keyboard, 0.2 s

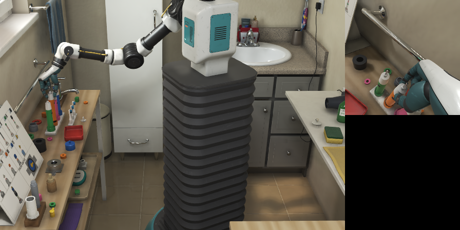R -566 869 1957, 11 97 -24, -92 1 -39, 10, tips 15 29 124, 15 62 125, 7 45 63, -10 43 56, -22 42 51. Base. Camera 1040, 0 44 90, 100 0 0

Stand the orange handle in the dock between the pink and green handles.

> a1 s1 q1 x10
